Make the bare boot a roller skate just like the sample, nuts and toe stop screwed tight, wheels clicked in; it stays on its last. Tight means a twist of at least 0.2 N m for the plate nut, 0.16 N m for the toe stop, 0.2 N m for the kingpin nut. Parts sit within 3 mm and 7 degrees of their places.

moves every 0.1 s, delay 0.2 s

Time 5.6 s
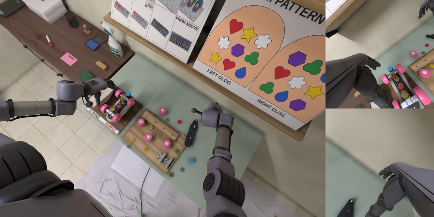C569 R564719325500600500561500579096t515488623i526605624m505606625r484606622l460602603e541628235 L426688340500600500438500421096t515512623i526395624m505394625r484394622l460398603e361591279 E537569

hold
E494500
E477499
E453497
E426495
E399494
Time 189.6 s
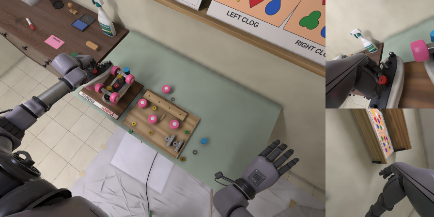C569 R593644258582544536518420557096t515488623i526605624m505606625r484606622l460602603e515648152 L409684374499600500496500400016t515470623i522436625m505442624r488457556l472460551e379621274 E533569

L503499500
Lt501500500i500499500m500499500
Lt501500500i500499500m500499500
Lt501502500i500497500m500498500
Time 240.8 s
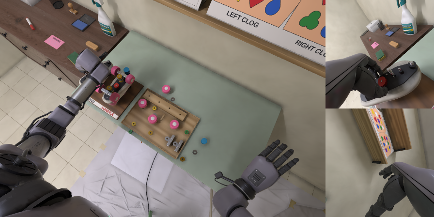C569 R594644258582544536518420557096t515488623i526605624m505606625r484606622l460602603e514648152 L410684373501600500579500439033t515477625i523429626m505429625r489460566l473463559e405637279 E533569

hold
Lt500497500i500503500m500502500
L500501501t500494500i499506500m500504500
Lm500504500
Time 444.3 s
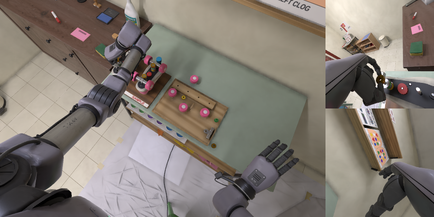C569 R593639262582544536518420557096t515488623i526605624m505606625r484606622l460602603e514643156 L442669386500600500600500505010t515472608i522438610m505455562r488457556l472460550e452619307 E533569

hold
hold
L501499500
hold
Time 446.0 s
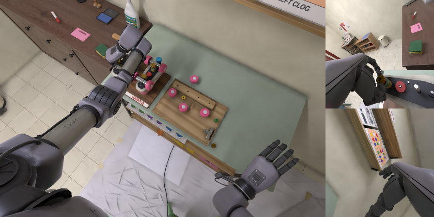C569 R592642261582544537518420557096t515488623i526605624m505606625r484606622l460602603e514646154 L440676383500600501600500506010t516472608i522439609m505455562r488457556l472460550e451623304 E533569

hold
hold
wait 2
L500500500500503500500
L499500501500521499500
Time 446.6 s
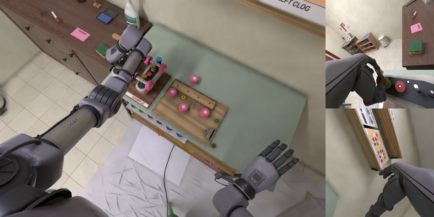C569 R593639262582544536518420557096t515488623i526605624m505606625r484606622l460602603e514643156 L442673386500600501600500505010t515472608i522438609m505455562r488457556l472460550e452620306 E533569

L499501502500541499500t501492497
L499501501500549500500
L500501501501551500500
L500501502501551500500
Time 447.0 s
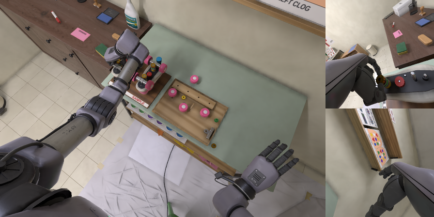C569 R593639262582544536518420557096t515488623i526605624m505606625r484606622l460602603e514643156 L442673386500600500590500456010t516472608i522438609m505455562r488457556l472460550e443631296 E533569

L501500502500551500500
L501500501500551500500
L502500501501550499500
L502500501500551499500
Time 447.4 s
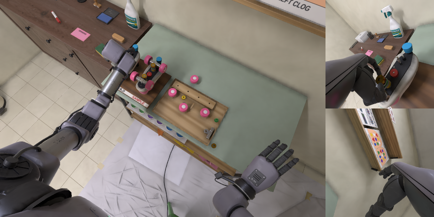C569 R593639262582544536518420557096t515488623i526605624m505606625r484606622l460602603e514643156 L442673387499600500534500406010t515472608i522438609m505455562r488457556l472460550e424636287 E533569

L502500501500550499500
L502500501500549499500
L502500501500547499500
L502500501500544498500
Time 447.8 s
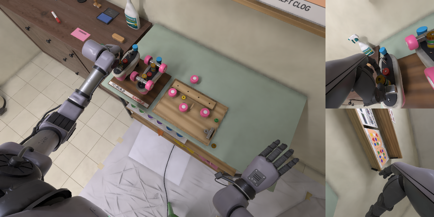C569 R593639262582544536518420557096t515488623i526605624m505606625r484606622l460602603e514643156 L442673387499600500459500409010t515472608i522438609m505455562r488457556l472460550e407630288 E533569

L501500501500544499500
L501500501499543500500
L501500501499544500500
L502500500500542499500
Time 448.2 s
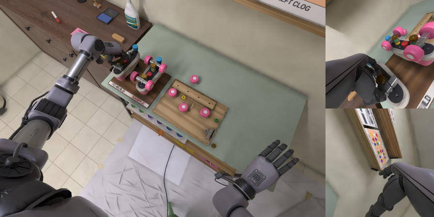C569 R593639262582544536518420557096t515488623i526605624m505606625r484606622l460602603e514643156 L443674388499600501411499454010t516472608i522439609m505455562r488457556l472460550e407621299 E533569

L502500500500539499500
L502499499499527500500
L502499499499511500500
hold
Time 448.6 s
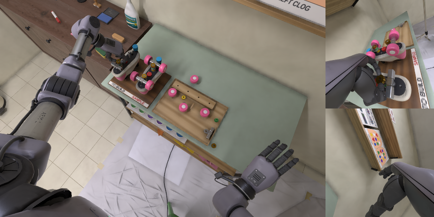C569 R593639263582544536518420557096t515488623i526605624m505606625r484606622l460602603e514643156 L444674388501600501400500507010t516472608i522439609m505455562r488457556l472460550e422611314 E533569

hold
hold
hold
Lt501493498i500506497
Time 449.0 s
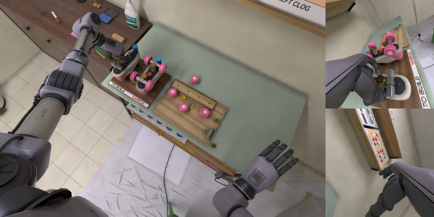C569 R593639262582544536518420557096t515488623i526605624m505606625r484606622l460602603e514643156 L444674388501600501400500509010t516472608i522439609m505455562r488457556l472460550e423609314 E533569

L500500500500495500500t500498499i500502499
L499501501500481501500t500501500i500499500
L498502501499466501500
L499502500499459500500t500501500i500499500
L499501499500457499500t500501500
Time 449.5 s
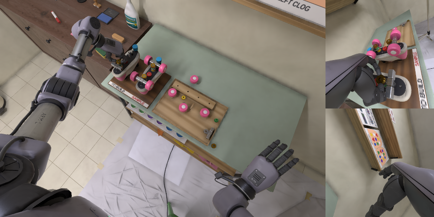C569 R592642261582544537518420557096t515488623i526605624m505606625r484606622l460602603e514646154 L441677386499600500402499480012t515473608i522437609m505455562r488457556l472460550e413620304 E533569

L499501499501457499500t500503500i500498500
L499501499501456499500t501505500i500496500
L500501499501455499500
L499501499501454500500t500501500i500497500m500501504r500501504l500501503
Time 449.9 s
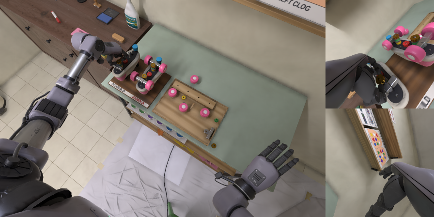C569 R593639262582544536518420557096t515488623i526605624m505606625r484606622l460602603e514643156 L443674388500600500434499425016t515476608i523435609m505455562r488457556l472460550e405625293 E533569

L499501500500451500500t500498500m500501506r500502506l501503505
L499501499500450500500m500499507r500503507l501502506
L499500499500450501500m500500506r500501505l500501505
L499500499500448501500m500500505r500500504l500500504
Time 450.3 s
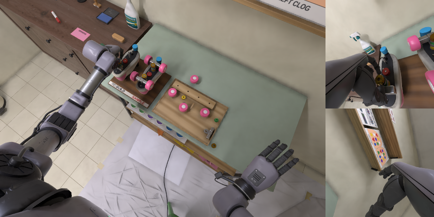C569 R593639262582544536518420557096t515488623i526605624m505606625r484606622l460602603e514643156 L442674387502600500500500400018t515477608i523432610m505456568r489460561l473462555e414634286 E533569

L500501499500449502500m500501504
L500501499499450502500r500500502
L501500499499450501500
L501499499499449501500
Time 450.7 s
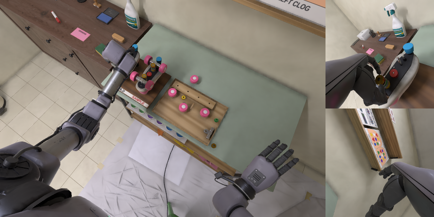C569 R593639262582544536518420557096t515488623i526605624m505606625r484606622l460602603e514643156 L442674387501600501570499428017t516476608i523432610m505457574r489460565l473462559e434635290 E533569

L501500498499449501500
L501500498499452501500
L501499498498469501500
L501498499498488501500
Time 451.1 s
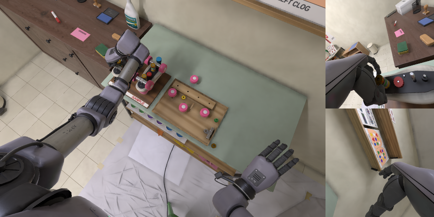C569 R593639262582544536518420557096t515488623i526605624m505606625r484606622l460602603e514643156 L443675386501600502600499495017t516476608i523432610m505457574r489460566l473462559e450623304 E533569

hold
hold
L500500500500500500500t500499500i500501500
Lt500495500i500505500
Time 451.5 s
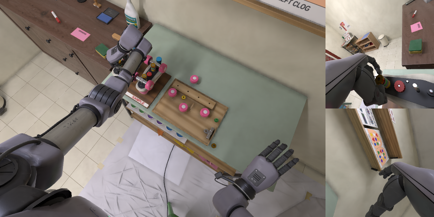C569 R593639262582544536518420557096t515488623i526605624m505606625r484606622l460602603e514643156 L443674386500600500600500505017t516476608i523432610m505457574r489460566l473462559e453619307 E533569

L499500501
Li500505500
Lt500502500i500505500
Li500501500
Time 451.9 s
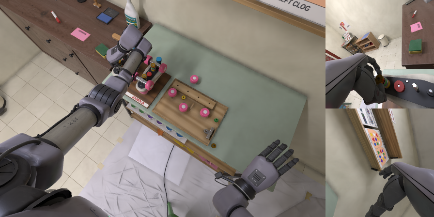C569 R593639263582544536518420557096t515488623i526605624m505606625r484606622l460602603e514643156 L443674386500600500600500506011t515473609i522437610m505457574r489460566l473462559e453619307 E533569

Lt501498499i500502499r500500499
Lt501494498i500503498m500500497r500500497l500500498
Lt501492497i500506496
Lt501494498m500500497r500500497l500500497
Lt501492498i500507497m500500497r500500497
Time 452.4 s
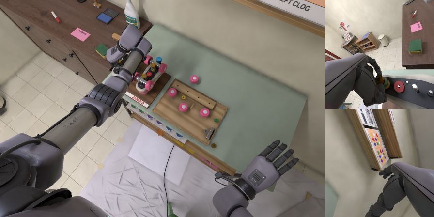C569 R593639262582544536518420557096t515488623i526605624m505606625r484606622l460602603e514643156 L443674386500600500600500506011t515473608i522439609m505457572r489460564l473462558e453619307 E533569

Lm500500497l500500498
Lm500500497r500500497l500500498
Lm500500497l500500498
L500500500500502500500m500500497r500499497l500499498
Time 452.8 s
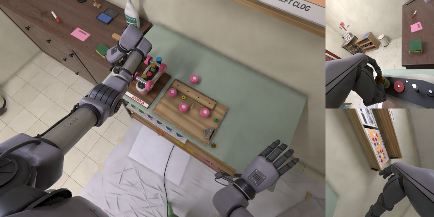C569 R593639262582544536518420557096t515488623i526605624m505606625r484606622l460602603e514643156 L443674386500600500600500506010t515472608i522439609m505456568r489460560l473462555e453619307 E533569

L499500501500519500500
L499500501500539501500m500500497r500499498l500499498
L499501500500549501500
L500500501500550500500m500499498r500499498l500499498
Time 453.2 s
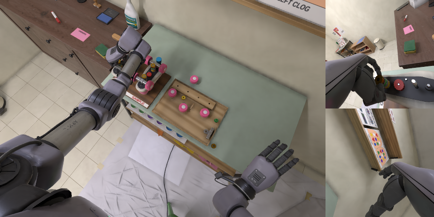C569 R592642261582544537518420557096t515488623i526605624m505606625r484606622l460602603e514646154 L440677384500600500597500477010t515472608i522439609m505456565r488459557l473461553e447630298 E533569

L500500501500550499500
L500500501501551499500
L501500502501551499500
L501500502500549499500
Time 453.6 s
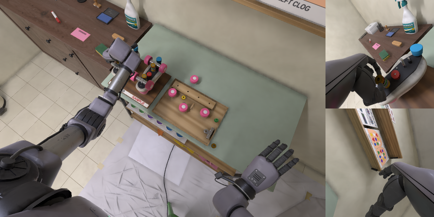C569 R593639262582544536518420557096t515488623i526605624m505606625r484606622l460602603e514643156 L442674387499600500553500415010t515472608i522439609m505456563r488458556l472460551e430636288 E533569

L501500501500550499500
L501500501500551499500
L502500501500548499500
L502499501500547498500
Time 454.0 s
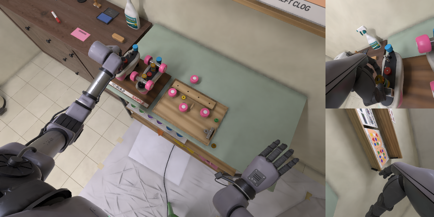C569 R593639262582544536518420557096t515488623i526605624m505606625r484606622l460602603e514643156 L442674387498600500481499402010t515472608i522439609m505456563r488458556l472460551e412633287 E533569

L502499501500545498500
L502499502500543498500
L502499501499543499500
L502499501499543499500
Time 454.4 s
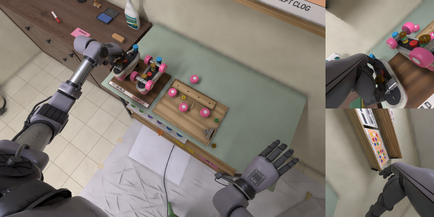C569 R593639262582544536518420557096t515488623i526605624m505606625r484606622l460602603e514643156 L443674388499600501422499437010t515472608i522439609m505456563r488458556l472460551e406624295 E533569

L502499501499541499500
L502499501499540499500
L503499500499529499500
L503499499499513500500
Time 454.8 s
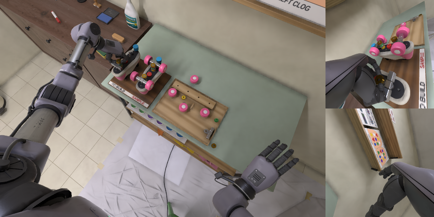C569 R593639262582544536518420557096t515488623i526605624m505606625r484606622l460602603e514643156 L443674388499600501400499495010t515472608i522439609m505456563r488458556l472460551e419614311 E533569

hold
L501500499499500500500
hold
hold
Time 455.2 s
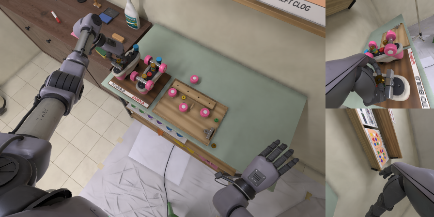C569 R593639263582544536518420557096t515488623i526605624m505606625r484606622l460602603e514643156 L444674388500600500400500506010t515472608i522439609m505456563r488458556l472460551e423610314 E533569

L501499501500499500500t501494498i500505498r500499500
L500499502500496500500t500498499i500502499r500499500
L499500502500483500500t500501500i500499500r500501500
L499500501500469500500r500501500
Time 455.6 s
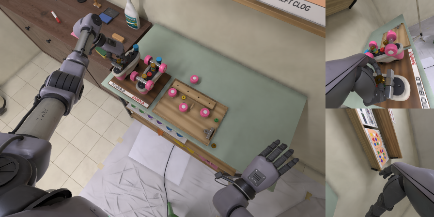C569 R593639262582544536518420557096t515488623i526605624m505606625r484606622l460602603e514643156 L444674388500600500400500503011t515473608i522439609m505456563r488457555l472460551e422610314 E533569

L499501499500462500500t500501500i500499500
L499500500500458500500t500501500i500499500
L499500500500457499500t500503500i500498500
L500501499501457499500t501505500i501496500
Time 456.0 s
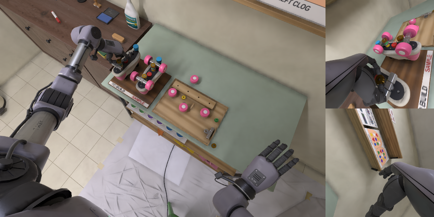C569 R593639262582544536518420557096t515488623i526605624m505606625r484606622l460602603e514643156 L443674389499600499413498451013t515474609i522437610m505456563r488458556l472460551e408621300 E533569

L500501499501457500500t501505499
L499501499501455500500t500501500i500496500m500501505r500501504l500501503
L498501500501452500500t500498500i500498500m500501506r500501505l501502505
L498501499500451501500t500497500m500500507r500501505l500502507
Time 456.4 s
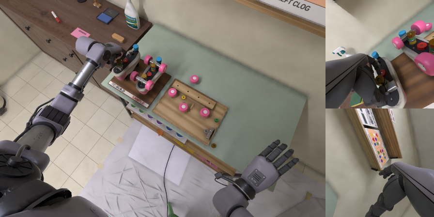C569 R593639263582544536518420557096t515488623i526605624m505606625r484606622l460602603e514643156 L443674388500600500461500408020t515479608i523433610m505456564r488458556l472461551e408630289 E533569

L499500499500451501500m500500506r500501506
L500500500500451501500m500500505r500501505l500500503
L499501499500449501500t500499500
L500501498500449502500m500500502r500500502l500500501
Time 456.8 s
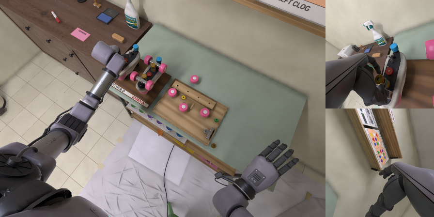C569 R593639262582544536518420557096t515488623i526605624m505606625r484606622l460602603e514643156 L442674388501600500534499406018t515477608i523432610m505457572r489460564l473463558e424636287 E533569

L500500498499450502500
L501500499499449501500
L501500499499451501500
L501499498499451501500
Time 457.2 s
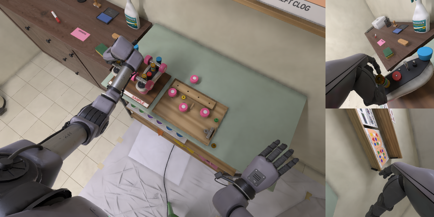C569 R593639263582544536518420557096t515488623i526605624m505606625r484606622l460602603e514643156 L442674387502600501590499456017t515476608i523432610m505457574r489460566l473462559e443631296 E533569

L501499498499464502500
L501498499498485502500
L500500498498497501500
hold
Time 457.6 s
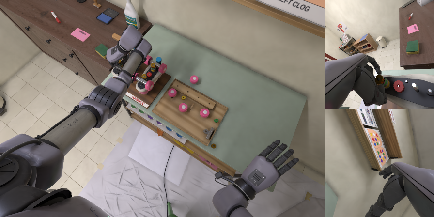C569 R592642262582544537518420557096t515488623i526605624m505606625r484606622l460602603e514646154 L441677384500600501600500504017t515476608i523432610m505457574r489460566l473462559e452622305 E533569

Li500501500
Lt500496500i500504500
L501500501t500495500i500505500
Li499505500
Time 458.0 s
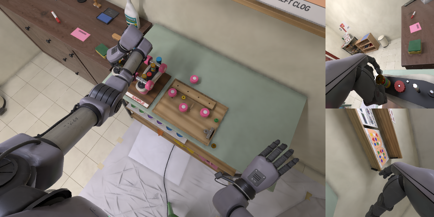C569 R593639262582544536518420557096t515488623i526605624m505606625r484606622l460602603e514643156 L443674386499600500600501504016t515475608i523433610m505457574r489460566l473462559e453619307 E533569

Li499505500
Lt500502499i500501499
Lt501499499i500503498m500500498r500500499l500500499
Lt501495498i500505497m500500497r500500497l500500497
Lt501494498i500506497m500500497
Lt500493498i499508497m500500497r500500497
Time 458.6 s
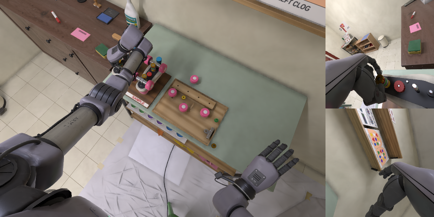C569 R593639262582544536518420557096t515488623i526605624m505606625r484606622l460602603e514643156 L443674387499600500600501504011t516473608i522437609m505457573r489460565l473462559e454618308 E533569

Lm500500497r500500497l500500498
Lm500500497l500500498
Lt501493498m500500497r500500497l500500498
Lm500500497r500499497l500499498
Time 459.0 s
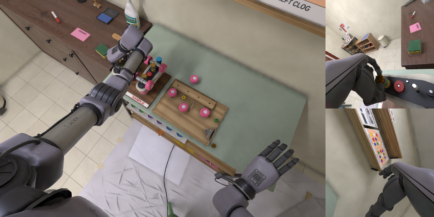C569 R593639262582544536518420557096t515488623i526605624m505606625r484606622l460602603e514643156 L443674387499600500600501504009t515472608i522438609m505456569r489460561l473462555e454618308 E533569

Lm500500497l500499498
L500500500500515499500
L500500501500536499500m500500497r500499498l500499498
L499501500501549499500
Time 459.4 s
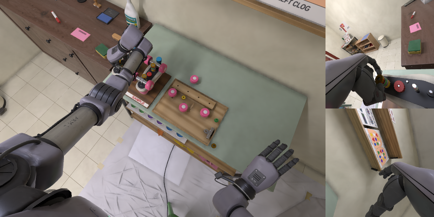C569 R593639263582544536518420557096t515488623i526605624m505606625r484606622l460602603e514643156 L443674387500600500600500501009t515471608i522438609m505456565r488459558l473462553e452621305 E533569

L499500501501552500500
L500500502501551500500m500499499r500499499l500499499
L500500502501550500500
L501500502501551499500
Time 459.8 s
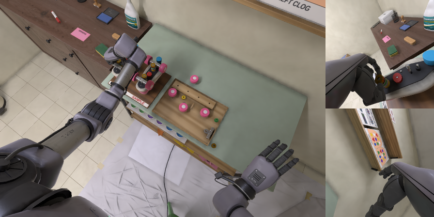C569 R593639262582544536518420557096t515488623i526605624m505606625r484606622l460602603e514643156 L443674387500600500576500435009t515471608i522438609m505456563r488458556l472461551e436634291 E533569

L501500502500551499500
L501500501500551499500
L501500501500549499500
L501500501500549499500
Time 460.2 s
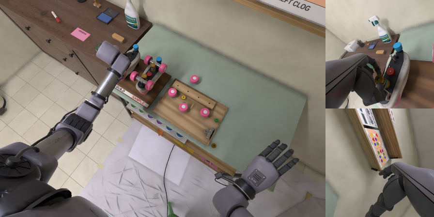C569 R593639262582544536518420557096t515488623i526605624m505606625r484606622l460602603e514643156 L443674388500600500509500400010t514471608i522438609m505455562r488457556l472460551e416634287 E533569

L501499502500547499500
L501499502500546499500
L502499501500544499500
L502500501499543499500
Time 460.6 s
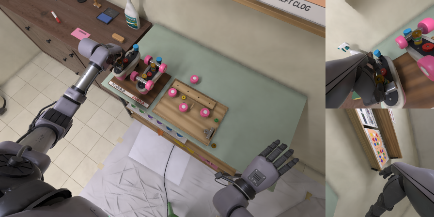C569 R593639262582544536518420557096t515488623i526605624m505606625r484606622l460602603e514643156 L443674388499600500440499420010t515472608i522439609m505455562r488457556l472460551e406626293 E533569

L501500501499543499500
L502499500499542499500
L502499500499537499500
L502499500499531500500
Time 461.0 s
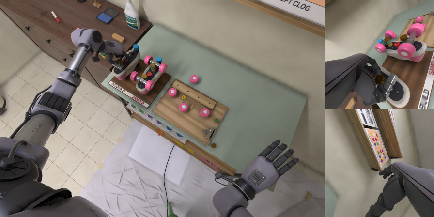C569 R593639262582544536518420557096t515488623i526605624m505606625r484606622l460602603e514643156 L444675388499600501404500473010t515472608i522439609m505455562r488457556l472460551e414617306 E533569

L502499499499518500500
hold
hold
L502500499499500500500
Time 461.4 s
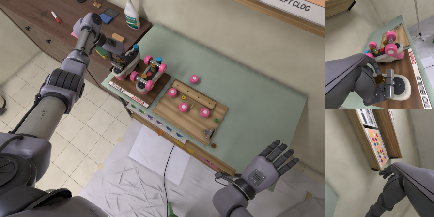C569 R593639263582544536518420557096t515488623i526605624m505606625r484606622l460602603e514643156 L444674388501600501400501509010t515472608i522439609m505455562r488457556l472460551e425608316 E533569

hold
L501500500
hold
Lt501496498i500504498
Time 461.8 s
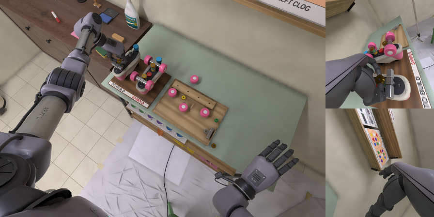C569 R593639262582544536518420557096t515488623i526605624m505606625r484606622l460602603e514643156 L444674388501600500400501509010t515472608i522439609m505455562r488457556l472460551e425608316 E533569

L500499501500499500500t500499500i500501500
L499500502500493500500t500501500i500499500
L499500502500480501500
L499500500499470500500t500501500i500499500
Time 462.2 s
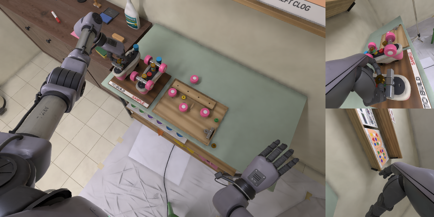C569 R593639262582544536518420557096t515488623i526605624m505606625r484606622l460602603e514643156 L444674388501600500400501508011t515473608i522438610m505455562r488457556l472460551e423609315 E533569

L499501499499464500500i500499500
L499501500500459500500t500504500i500496500
L499500499501457499500t500505500i500495500
L499501498501456499500t500505499i500497499
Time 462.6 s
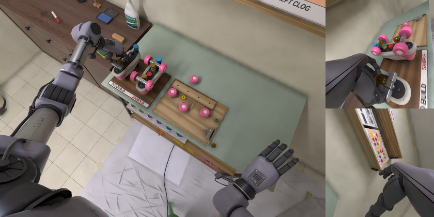C569 R593639263582544536518420557096t515488623i526605624m505606625r484606622l460602603e514643156 L444674389499600499408499461014t515474609i522436610m505455562r488457556l472460551e409621300 E533569

L500501499500455499500t500501500i500498500m500501504r500501503l500501503
L500501500500453500500t500498500m500501506r500502506l501502505
L499501500500452501500t501497500m500500506r500502508l501502506
L498501499500450501500m500500506r500501506l500501505
